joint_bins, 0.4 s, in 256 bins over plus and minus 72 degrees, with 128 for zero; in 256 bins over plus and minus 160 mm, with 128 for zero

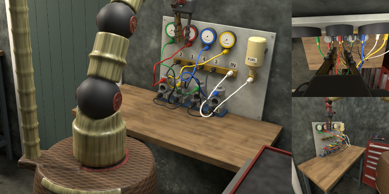R joints 14 27 13 62 -1 75 8, 722 -176 332, 4 -2 -100, -38 -93 0, 26. Torso joints 245. Base. Camera -915 -298 746, 91 15 -39, 18 -98 3

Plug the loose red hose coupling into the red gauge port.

126 102 134 154 129 126 130 50 128 128 128 128
